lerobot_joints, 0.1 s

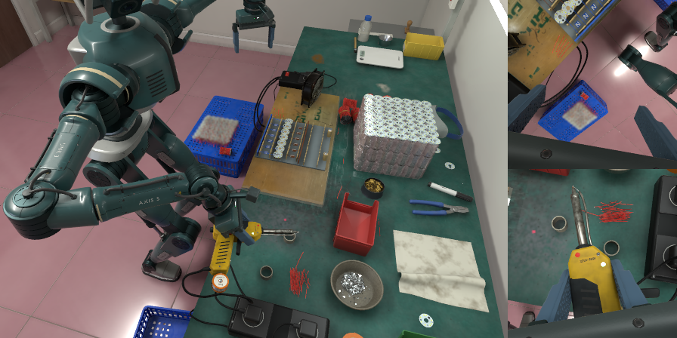R joints 89 85 -96 118 74 -60 20, 453 -371 144, 46 8 -88, 29 -96 7, 46. L joints 107 66 -79 123 111 -107 0, 341 265 294, -1 -1 -100, -87 -49 1, 110. Torso joints 339. Base. Camera 550 -822 868, -12 67 -73, 98 19 1
{"right_j1.pos": 89.3, "right_j2.pos": 84.7, "right_j3.pos": -95.6, "right_j4.pos": 118.3, "right_j5.pos": 74.1, "right_j6.pos": -59.5, "right_j7.pos": 20.2, "right_grip.pos": 42, "left_j1.pos": 106.7, "left_j2.pos": 66.3, "left_j3.pos": -79.5, "left_j4.pos": 122.9, "left_j5.pos": 111.0, "left_j6.pos": -107.3, "left_j7.pos": -0.2, "left_grip.pos": 100, "t1.pos": 339.3, "forward.pos": 0.0, "left.pos": 0.0, "turn_left.pos": 0.0}

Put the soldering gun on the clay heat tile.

{"right_j1.pos": 87.6, "right_j2.pos": 89.6, "right_j3.pos": -95.0, "right_j4.pos": 114.2, "right_j5.pos": 75.3, "right_j6.pos": -54.5, "right_j7.pos": 16.6, "right_grip.pos": 33, "left_j1.pos": 106.7, "left_j2.pos": 66.3, "left_j3.pos": -79.5, "left_j4.pos": 122.9, "left_j5.pos": 111.0, "left_j6.pos": -107.3, "left_j7.pos": -0.2, "left_grip.pos": 100, "t1.pos": 339.4, "forward.pos": 0.0, "left.pos": 0.0, "turn_left.pos": 0.0}
